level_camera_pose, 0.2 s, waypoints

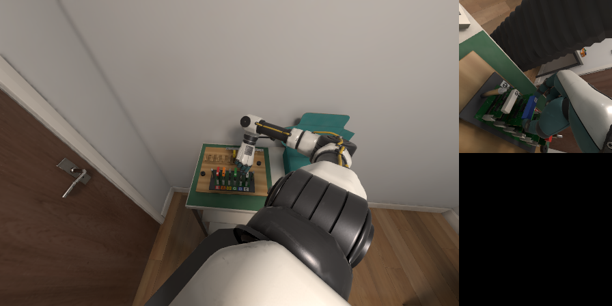R 60 623 431, -29 96 2, -7 0 -100, 28, tips 15 16 125, 15 74 125, 6 45 63, -10 43 56, -22 42 51. Base. Head -47 49. Camera 753, 0 76 65, 100 0 0
R515656358471596502493500400028t500500500i500500500m500500500r500500500l500500500 B500500500 E500500

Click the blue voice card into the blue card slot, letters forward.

R515657358471596502493500400013t501516498i502485497m500499500r500499500l501500500
